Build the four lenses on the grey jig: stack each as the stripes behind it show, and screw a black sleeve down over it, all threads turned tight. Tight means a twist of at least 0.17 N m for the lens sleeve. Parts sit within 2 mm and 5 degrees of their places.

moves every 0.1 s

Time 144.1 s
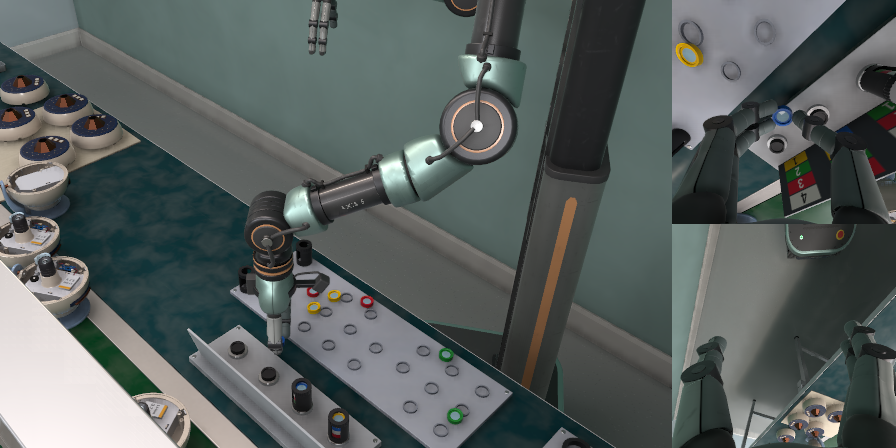C537 R496657629500600500477500403126t500425646i512574647m488574647e569624612 L479712449500600500501500400017t500518645i512485646m488483646e549615454

L489501459
L494501473
L498500488
hold
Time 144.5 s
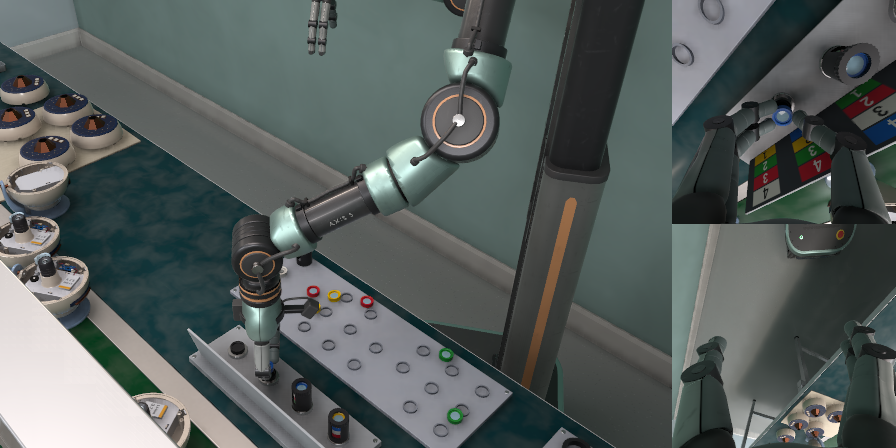C537 R495657629500600500477500403126t500425646i512574647m488574647e569624612 L476713439500600500502500400017t500518645i512484646m488483646e543612450

hold
hold
hold
L503502501
L504504501
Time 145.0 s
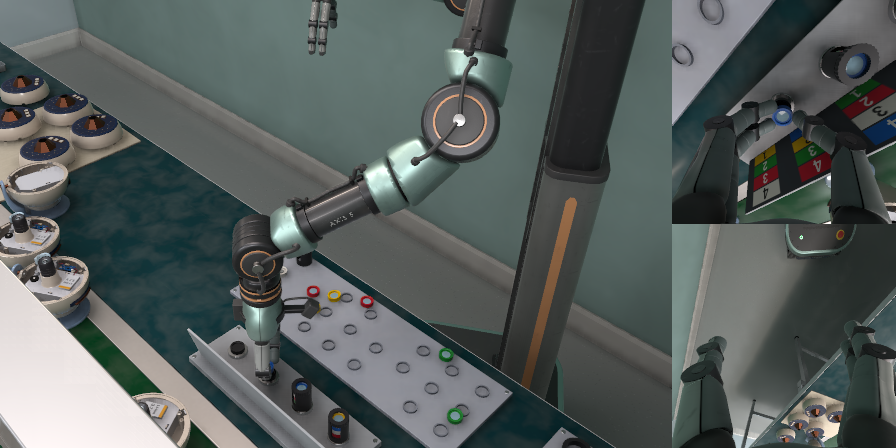C537 R495657629500600500477500403126t500425646i512574647m488574647e569624612 L476713439500600500501500400017t500518645i512484646m488483646e543612451

L504505501
L501504501
L500503501
hold
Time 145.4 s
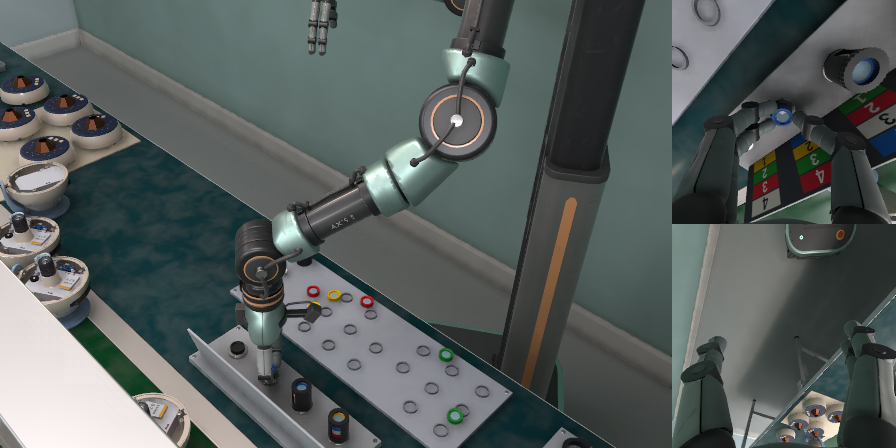C537 R496657629500600500477500403126t500425646i512574647m488574647e569624612 L477715439500600500501500400016t500518645i512484646m488483646e542613452

hold
hold
L502500501500498500500t500499500i500501500m500501500
Lt500499500i500500501m500500501
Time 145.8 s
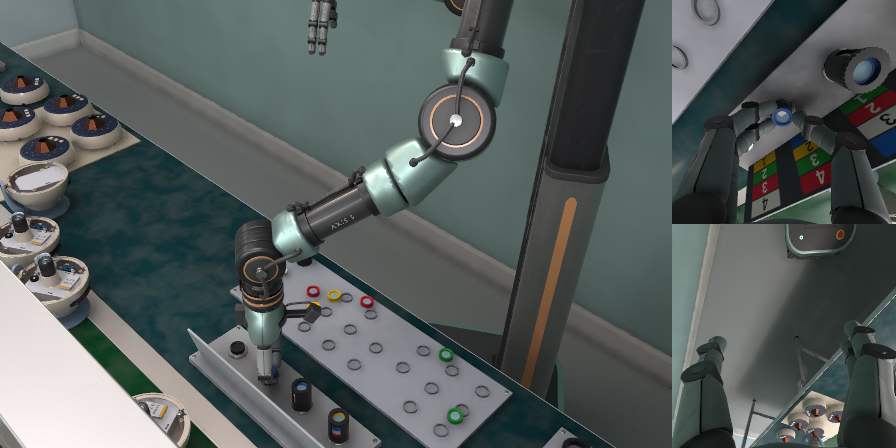C537 R496657629500600500477500403126t500425646i512574647m488574647e569624612 L477715439500600500502500400017t500518645i512484646m488483646e542613452

L501499501500498500500t500502500i500498500m500498500
Lt500503500i500497500m500497500
Lt500505500i500496500m500496500
L501498500t500508500i500491500m500492500
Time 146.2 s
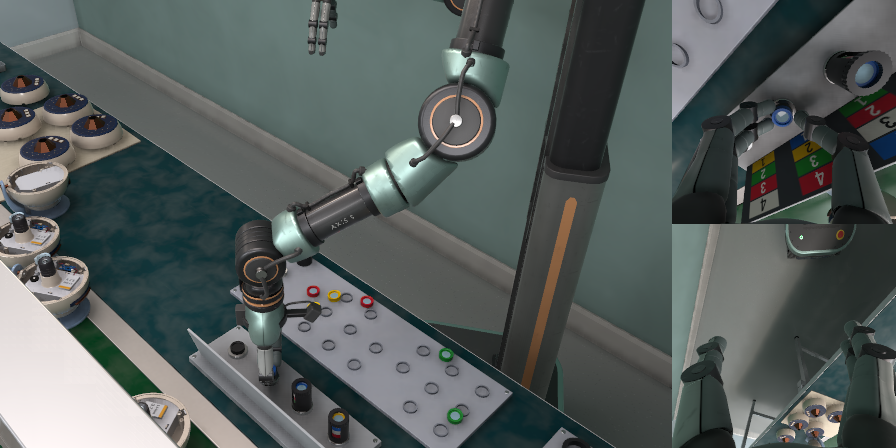C537 R495657629500600500477500403126t500425646i512574647m488574647e569624612 L477715440500600500504500400022t500520645i512482647m488481647e542613452

L501495500i500492500m500493500
L502491501
L502488503t500502500
L504486507
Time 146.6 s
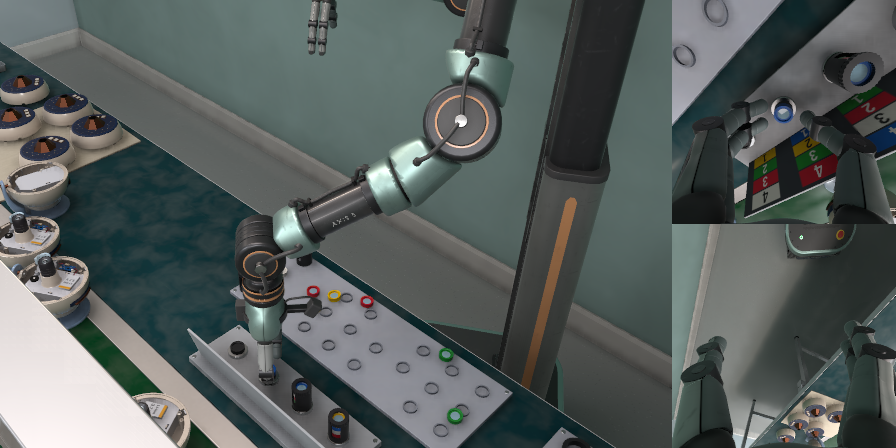C537 R495657629500600500477500403126t500425646i512574647m488574647e569624612 L477713440500600500504500400035t500527645i512474647m488474647e544612450

L510490520500501500500i500499500
L516495535
L522498551
L525500558500501500500
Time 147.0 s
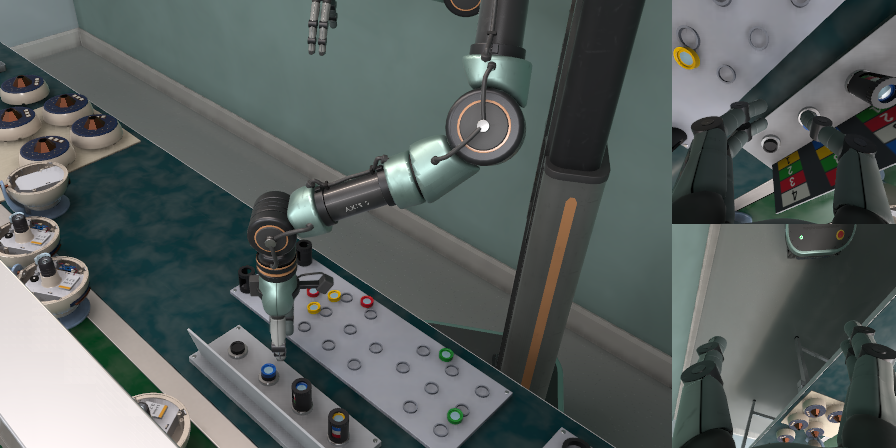C537 R495657629500600500477500403126t500425646i512574647m488574647e569624612 L482710453500600500503500400036t500527645i512474647m488474647e553614452

L527506560
L525510555
L518510542
L512509528
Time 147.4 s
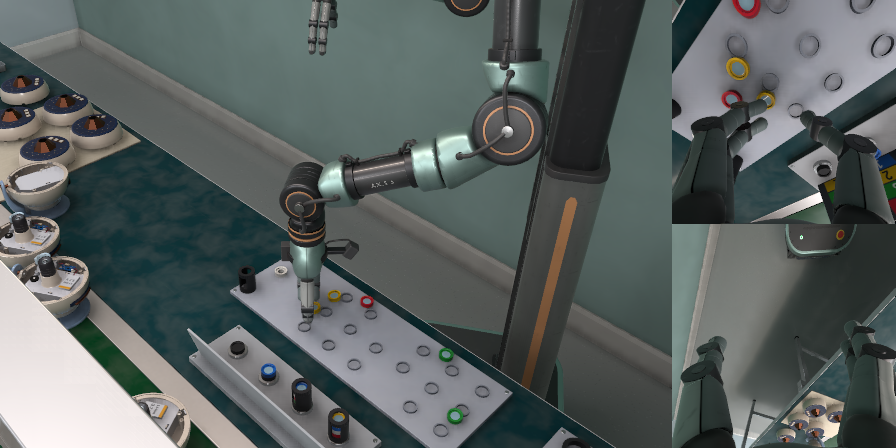C537 R496657629500600500477500403126t500425646i512574647m488574647e569624612 L492714475500600500502500400036t500527645i512473647m488474647e562620465

L506505513
hold
L501499500500501500500
hold
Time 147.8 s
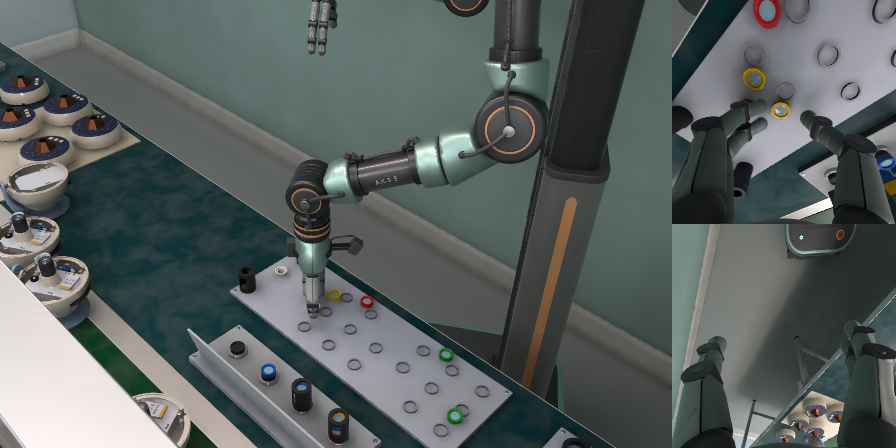C537 R495657629500600500477500403126t500425646i512574647m488574647e569624612 L493715478500600500502500400036t500527645i512473647m488474647e563621468

L501499500
hold
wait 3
L501500499
hold
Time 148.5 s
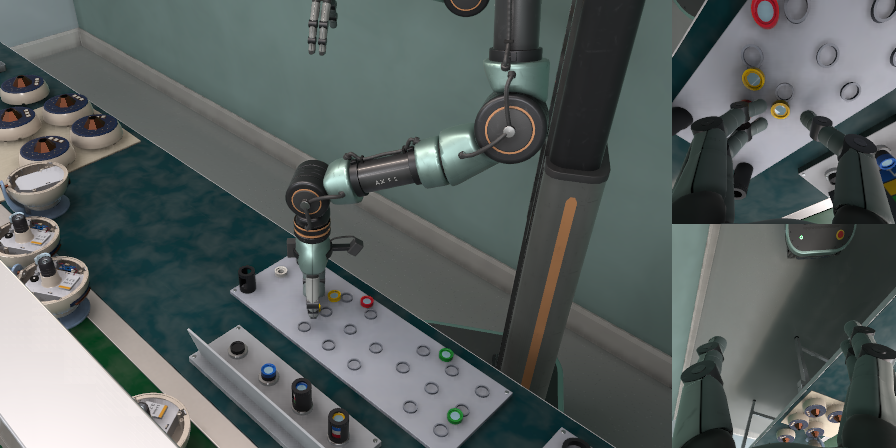C537 R496657629500600500477500403126t500425646i512574647m488574647e569624612 L493715478500600500501500400036t500527645i512473647m488474647e563621467

hold
L500499500
hold
L501500500t500497501i500504500m500505500
L501505500t500489501i500512500m500512500
L501511500t500489500i500512500
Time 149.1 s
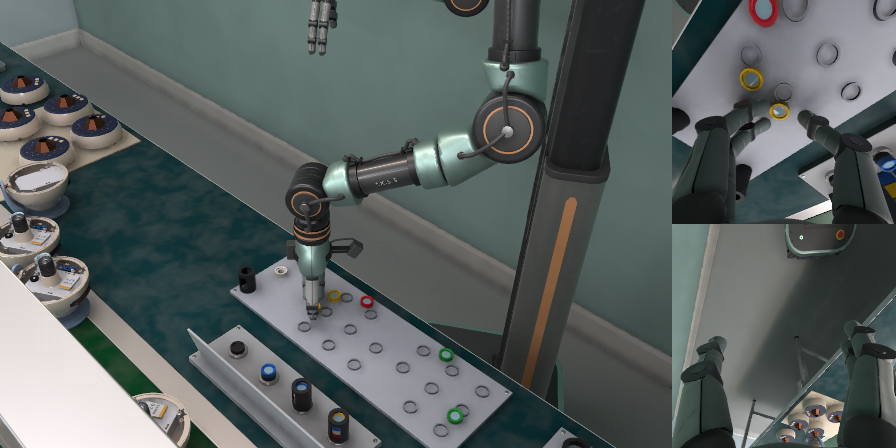C537 R496657629500600500477500403126t500425646i512574647m488574647e569624612 L493717478500600500501500400025t500522646i512479647m488480647e563621468

L501510500t500496499i500503499m500503499
L501506501t500497499i500503499m500503499
L501502501t500497499i500503499m500503499
hold
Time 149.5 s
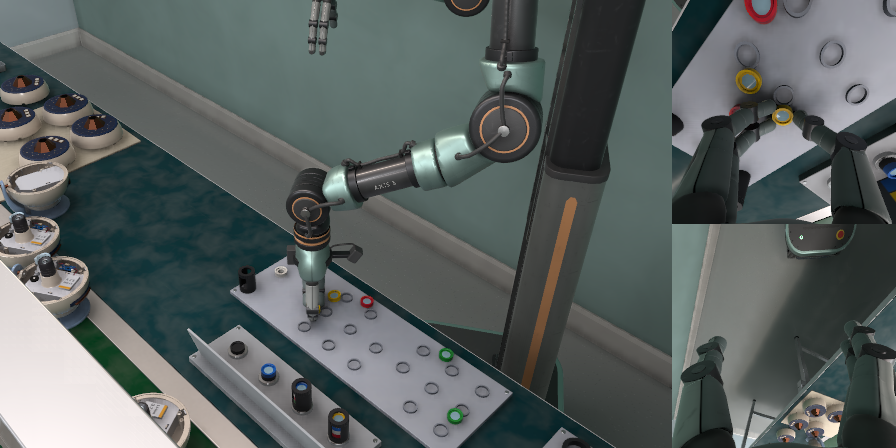C537 R496657629500600500477500403126t500425646i512574647m488574647e569624612 L493719478500600500501500400017t500518645i512484646m488484646e562622469

hold
Li500502500
hold
L501500500
L501497500
L501493499
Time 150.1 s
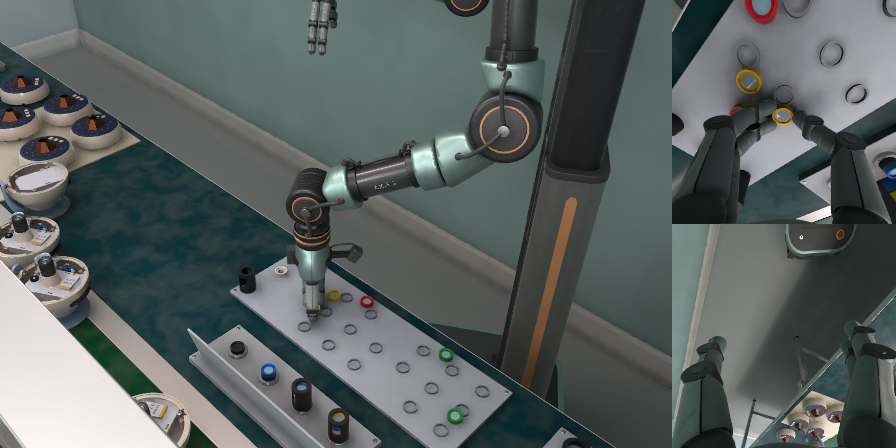C537 R495657629500600500477500403126t500425646i512574647m488574647e569624612 L493719478500600500501500400016t500518645i512484646m488484646e562622469

L498486494
L495481486
L489480472
L483484459
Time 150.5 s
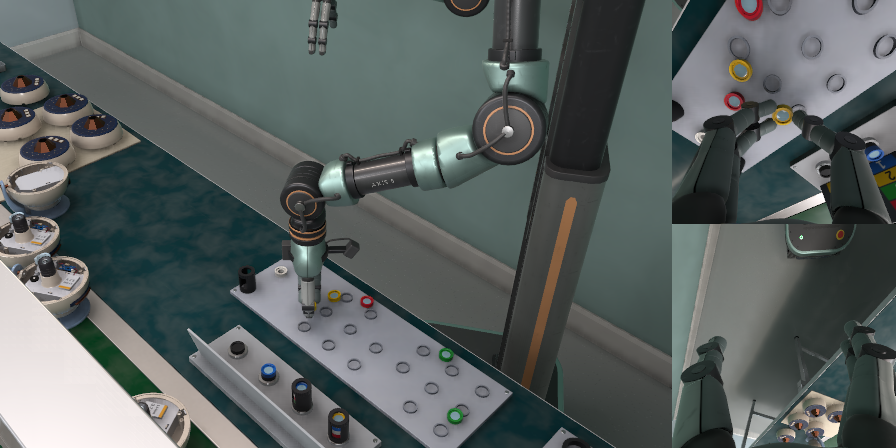C537 R496657629500600500477500403126t500425646i512574647m488574647e569624612 L491712472500600500502500400016t500518645i512484647m488484646e561619462

L477489449
L476495446
L476499446
L479501452
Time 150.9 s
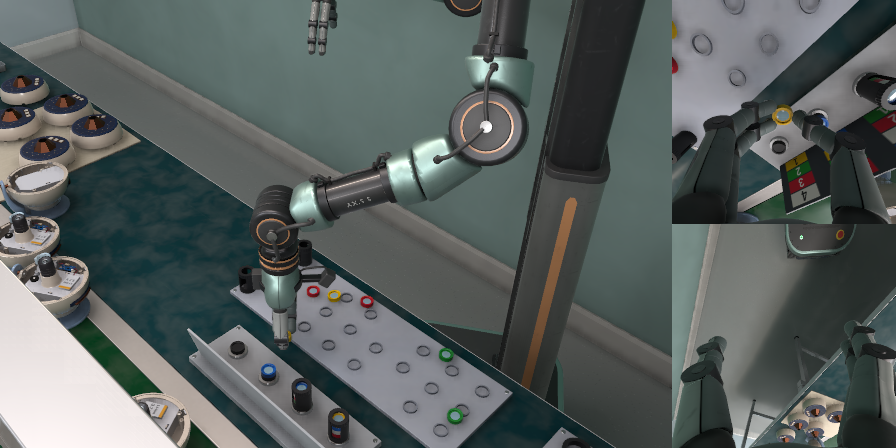C537 R495657629500600500477500403126t500425646i512574647m488574647e569624612 L481710450500600500501500400016t500518645i512484647m488484646e551613451

L485501465
L490501477
L497500490
L500499497
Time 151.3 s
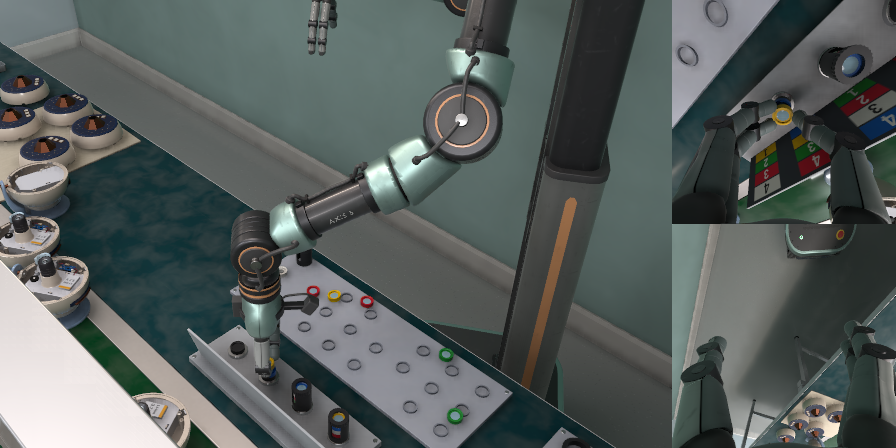C537 R495657629500600500477500403126t500425646i512574647m488574647e569624612 L476711439500600500501500400016t500518645i512484647m488484646e543611450

hold
hold
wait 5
L501498501
hold
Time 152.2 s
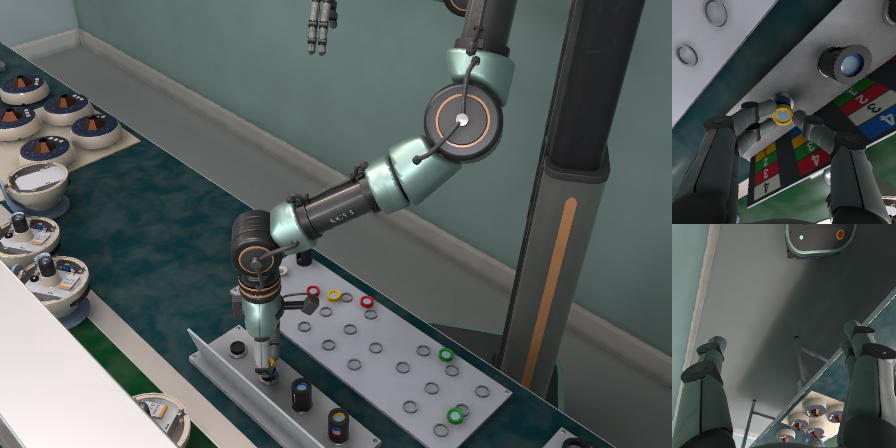C537 R496657629500600500477500403126t500425646i512574647m488574647e569624612 L476711439500600500502500400016t500518645i512484647m488484646e544611450

L501499501
L501499501
hold
L502500501500500503500
L503501502501500505500
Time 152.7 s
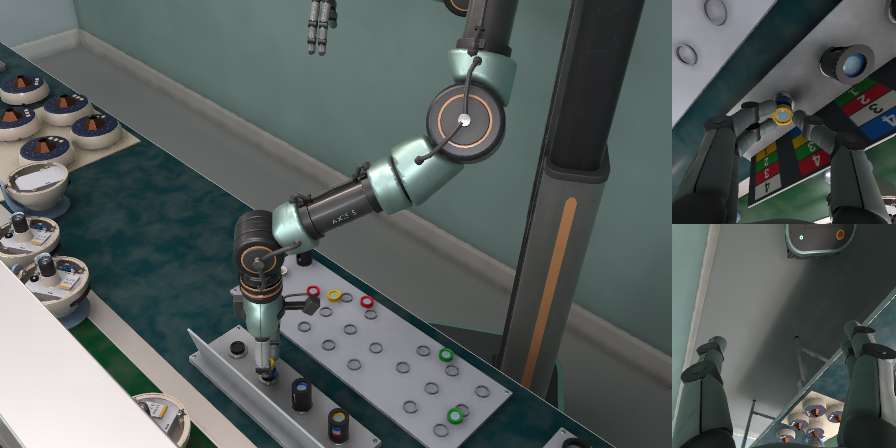C537 R495657629500600500477500403126t500425646i512574647m488574647e569624612 L476711439498600500502500400016t500518645i512484647m488484646e544611449

L504502501501500506500
L503502500501500505500
L501503500501500503500
L501504501
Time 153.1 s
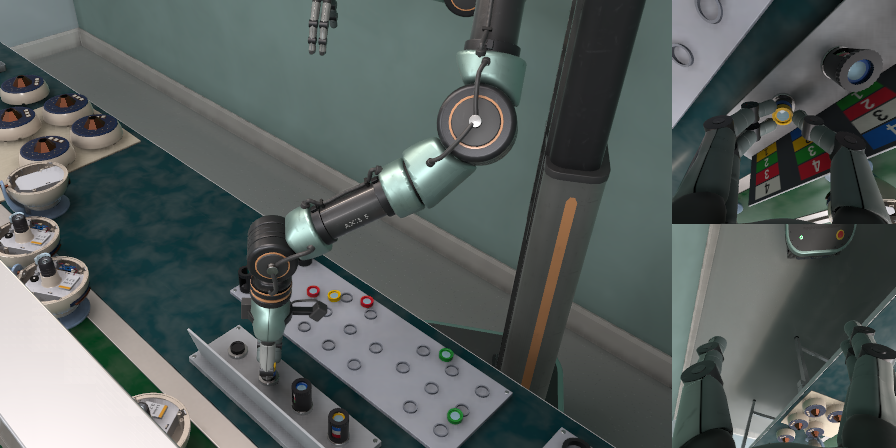C537 R496657629500600500477500403126t500425646i512574647m488574647e569624612 L476713439492600501501502400016t500518645i512484647m488484646e547611448

hold
L501501501
hold
hold
hold
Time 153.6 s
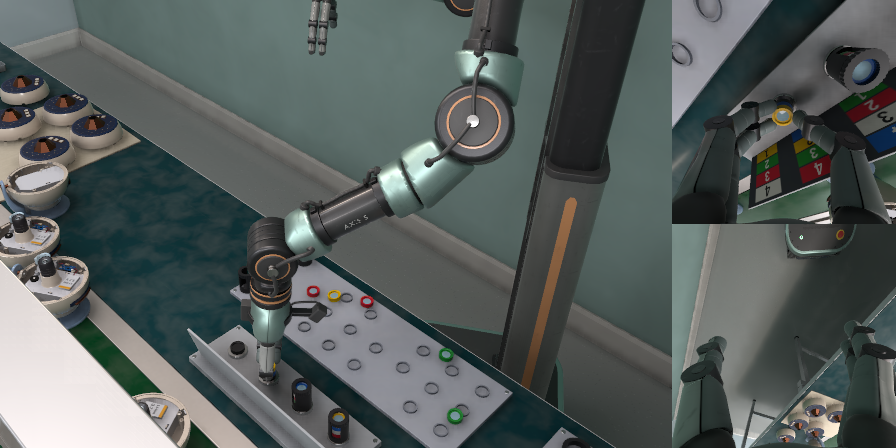C537 R496657629500600500477500403126t500425646i512574647m488574647e569624612 L476713440492600502501502400016t500518645i512484647m488484646e547611449

L501500500500499501500t500498500i500501500m500501500
L501500500500498501500t500501500i500501500m500501500
L501499500500498500500t500502500i500498500m500498500
Lt500503500i500497500m500497500
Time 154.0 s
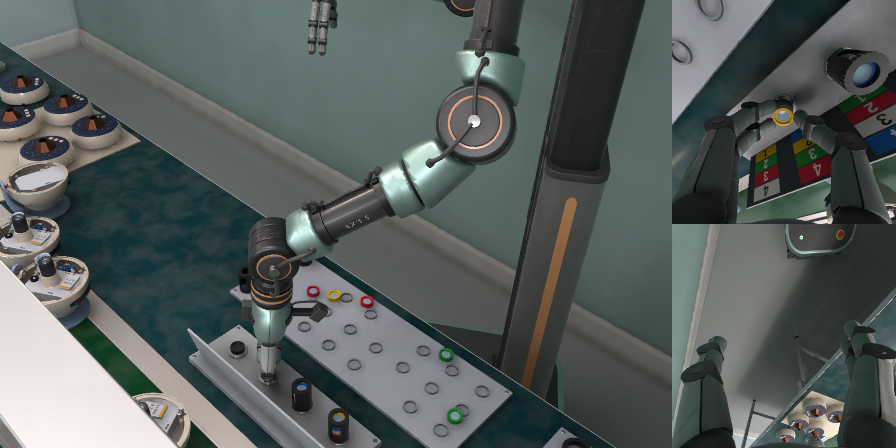C537 R496657629500600500477500403126t500425646i512574647m488574647e569624612 L476713440492600501504502400018t500519645i512483647m488484646e547611449

Lt500504500i500495500m500495500
L501498501t500508500i500491500m500491500
L501494501i500492500m500492500
L503490500500499499500
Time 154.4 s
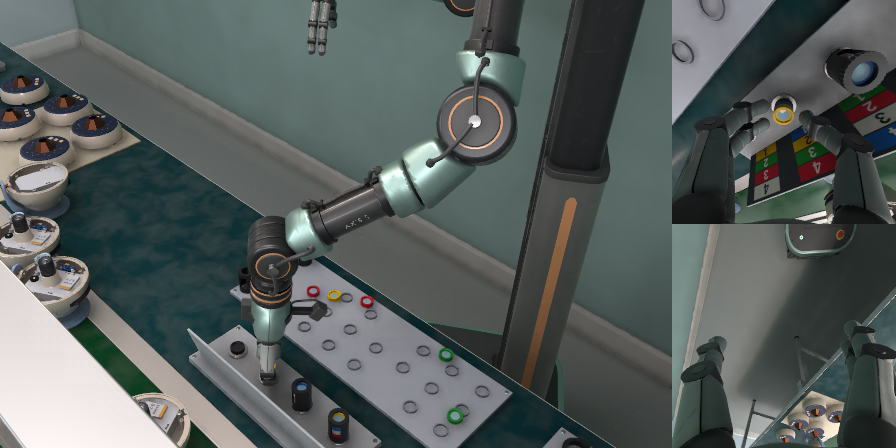C537 R495657629500600500477500403126t500425646i512574647m488574647e569624612 L477712440492600501504502400034t500526646i512475647m488476647e548611448

L509483498500496499500m500497500
L519476495499492499500t500501500
L536474490499486499500
L552475486500480499500
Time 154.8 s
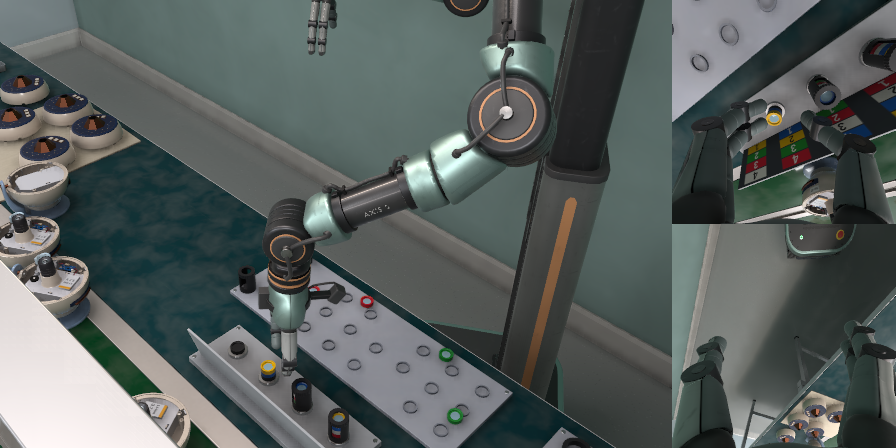C537 R495657629500600500477500403126t500425646i512574647m488574647e569624612 L487704437494600499519500402037t500527646i512474647m488474647e556605439

L562481485501476499500
L564489485501474499500
L564499485501474499500
L564508484501473498500
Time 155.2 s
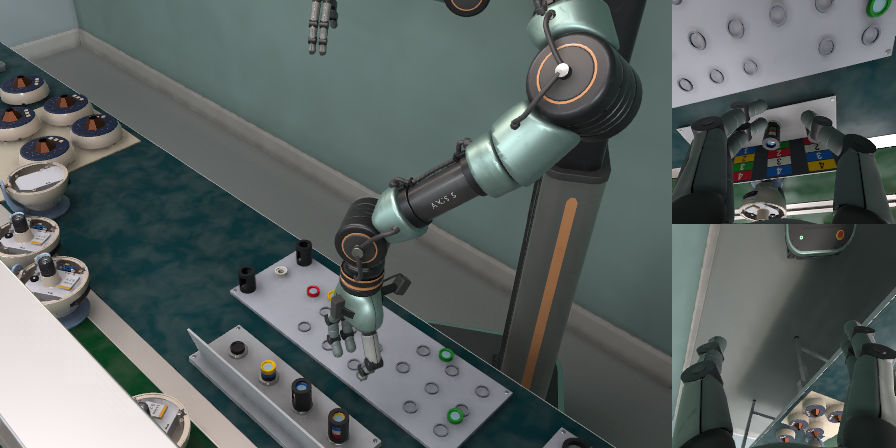C537 R496657629500600500477500403126t500425646i512574647m488574647e569624612 L513701430495600498552501415037t500528646i512473647m488474647e569586425

L564517484501473498500
L563523483500474499500
L563526484500475499500
L559526485501477499500
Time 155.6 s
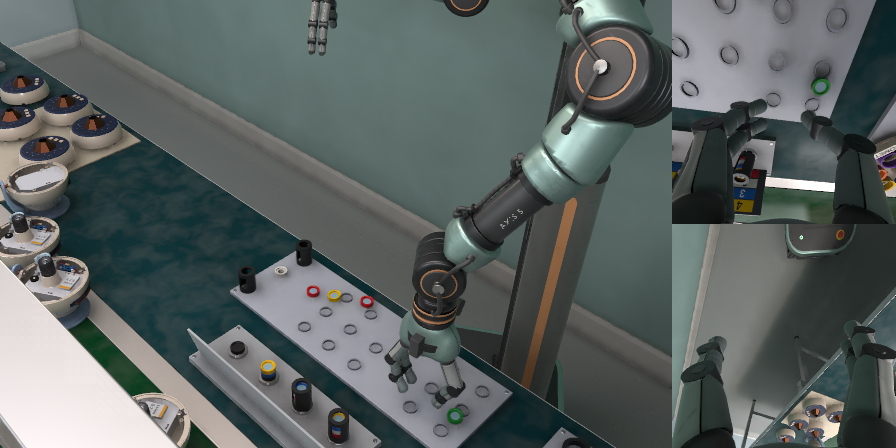C537 R496657629500600500477500403126t500425646i512574647m488574647e569624612 L538711424498600498580500439037t500528646i512473647m488474647e580584426

L545519489501482499500
L529511493500489499500
L514505497500495499500
L504501499501498499500
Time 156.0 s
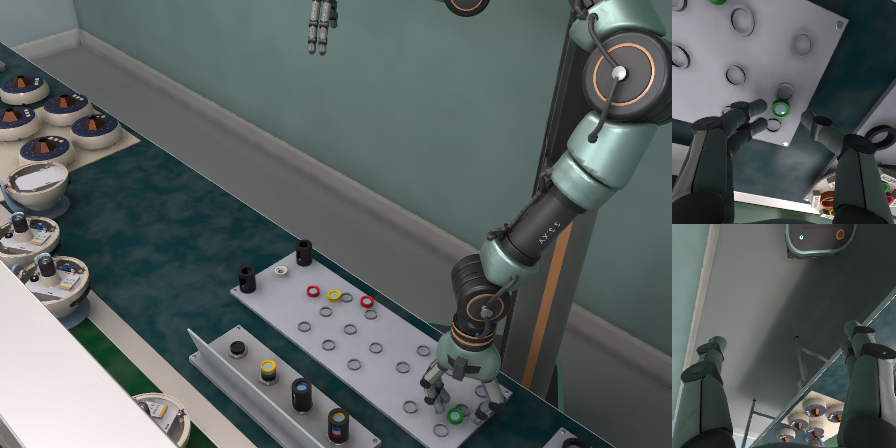C537 R496657629500600500477500403126t500425646i512574647m488574647e569624612 L549715421499600499587500451037t500528646i512473647m488474647e585586430

hold
L500499501501500499500
hold
hold
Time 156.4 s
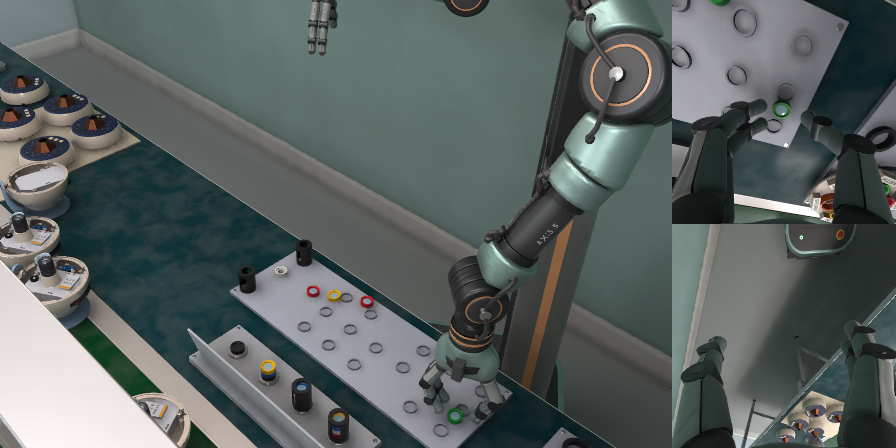C537 R496657629500600500477500403126t500425646i512574647m488574647e569624612 L549715421500600500588500452037t500528646i512473647m488474647e585586430

hold
L501506501t500491500i500509500m500508500
L501511501t500488500i500512500m500512500
L501511502t500496500i500502500m500502500
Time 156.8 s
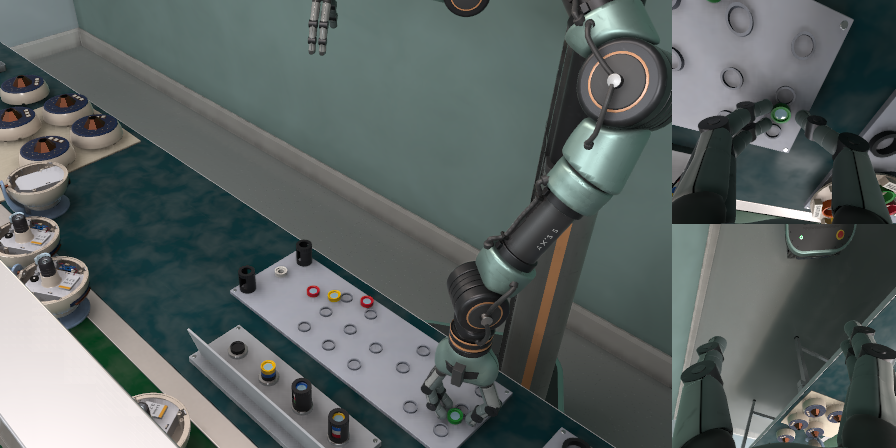C537 R496657629500600500477500403126t500425646i512574647m488574647e569624612 L549718421500600500588500452021t500519646i512481647m488481647e585589432

L500506501t500497499i500503499m500503499
Lt500496500i500504500m500504500
Lt500497500i500503500m500503500
L501501500
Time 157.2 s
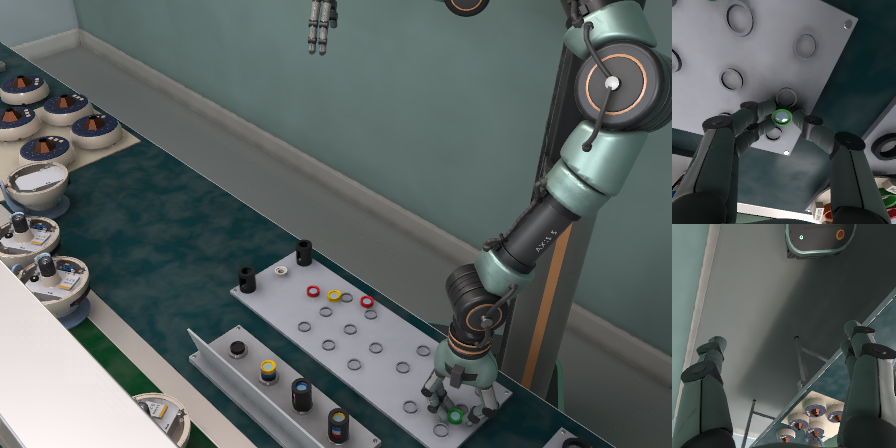C537 R496657629500600500477500403126t500425646i512574647m488574647e569624612 L549719421500600500587500452017t500517645i512483646m488483646e585590433

Lt500497499i500502499m500502499
L501501500
L501500500
L500497500
L499492501
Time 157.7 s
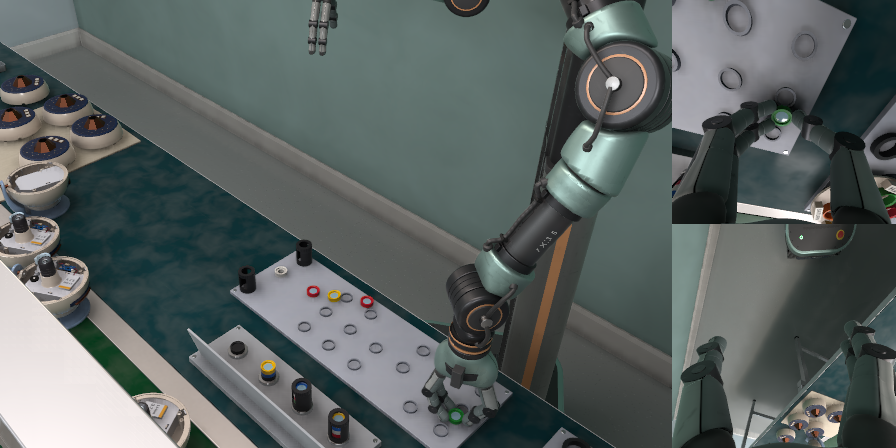C537 R496657629500600500477500403126t500425646i512574647m488574647e569624612 L549718421500600500588500452016t500517645i512484646m488483646e585590432

L492483503m500502500
L482477505
L465475510
L450477514
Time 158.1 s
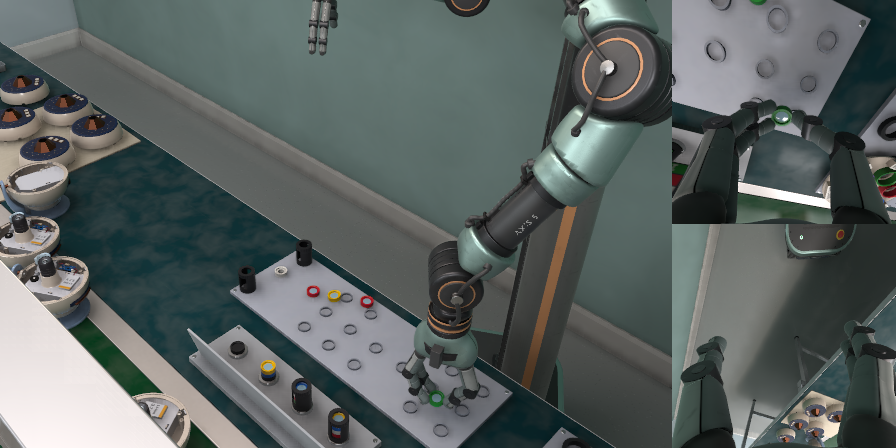C537 R496657629500600500477500403126t500425646i512574647m488574647e569624612 L538710424500600500587500452016t500517645i512484646m488483647e581584427

L441484516
L438490517
L437495517
L437498517
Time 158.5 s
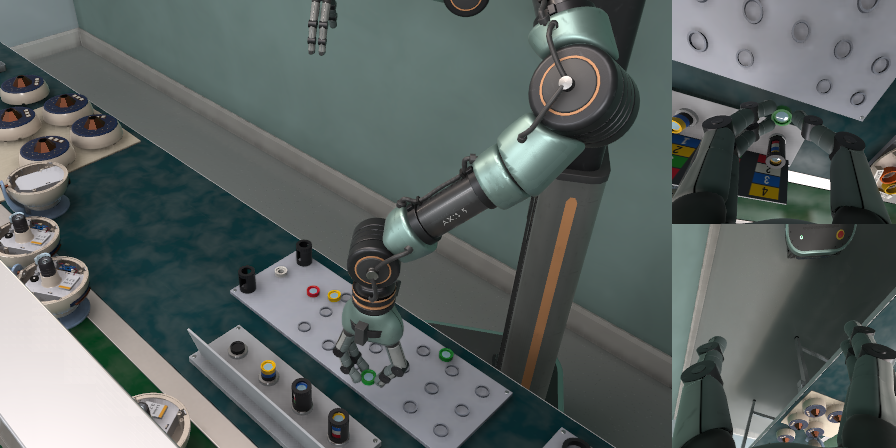C537 R495657629500600500477500403126t500425646i512574647m488574647e569624612 L513706430501600500588500452016t500517645i512484646m488483647e571590428

L437499518
L438499517
L440502516
L443504516
